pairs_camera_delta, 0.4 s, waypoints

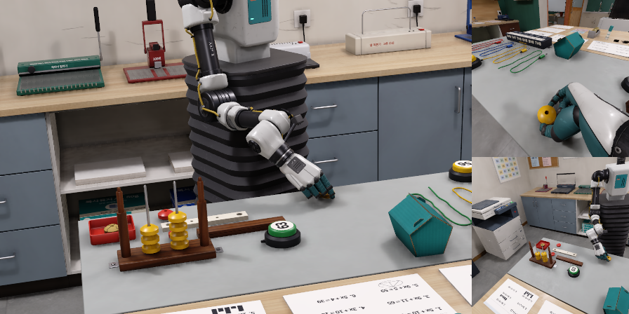R 240 94 2102, 55 66 52, 48 25 -84, 23, tips 15 20 124, 15 71 125, 6 44 71, -10 40 62, -21 40 56. Base. Camera 1590, -6 -95 -32

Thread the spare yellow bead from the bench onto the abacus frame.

position x=+0 y=+0 z=+0 grip=-15 thumb thumb_x=+1 thumb_y=+17 thumb_z=-4 index index_x=+2 index_y=-16 index_z=-3 middle middle_x=+0 middle_y=+0 middle_z=-6 ring ring_x=+0 ring_y=+1 ring_z=-5 little little_x=+0 little_y=+0 little_z=-4 | base forward=+0 left=+0 turn_left=+0.0
